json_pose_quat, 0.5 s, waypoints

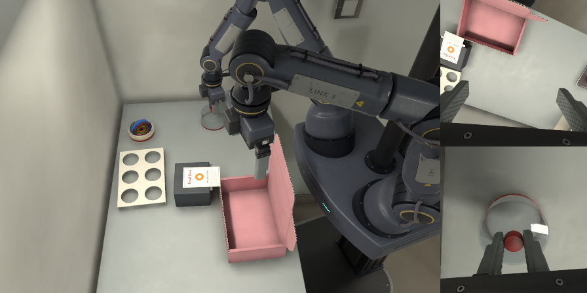R 325 -470 67, 0 0 -100, 0 100 0, 24. L 437 63 475, 0 0 -100, 0 100 0, 110. Base. Camera 657 521 1085, -22 -61 -76, -94 35 -1
{"right": {"position": [0.325, -0.470, 0.067], "rotation": [0.000, 0.001, -1.000, 0.001], "gripper": 0.024}, "left": {"position": [0.437, 0.063, 0.475], "rotation": [0.001, 0.000, -1.000, -0.001], "gripper": 0.110}, "base": [0.000, 0.000, 0.000]}

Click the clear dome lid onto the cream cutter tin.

{"right": {"position": [0.330, -0.471, 0.088], "rotation": [0.001, 0.001, -1.000, 0.000], "gripper": 0.000}, "left": {"rotation": [0.000, 0.000, -1.000, 0.000]}}
